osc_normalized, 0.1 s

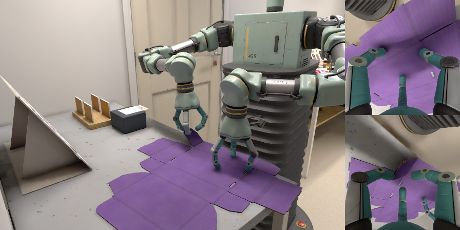R 445 -105 49, 1 14 -99, 2 99 14, 40, tips 0 -28 132, 24 14 133, -24 14 132. L 488 92 18, 0 -1 -100, 2 100 -1, 84, tips 0 50 147, 44 -24 147, -43 -25 147. Base. Camera 1122 420 416, -70 -63 -33, -66 75 -3

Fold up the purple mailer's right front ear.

[0.008, 0.060, 0.022, 0.000, 0.000, 0.000, 0.51, 0.000, 0.000, 0.000, 0.000, 0.000, 0.000, 0.000, 0.000, 0.000, 0.000, 0.000, 0.000, 0.000, 0.000, 0.000, -0.22, 0.000, 0.000, 0.000, 0.000, 0.000, 0.000, 0.000, 0.000, 0.000, 0.000, 0.000, 0.000]
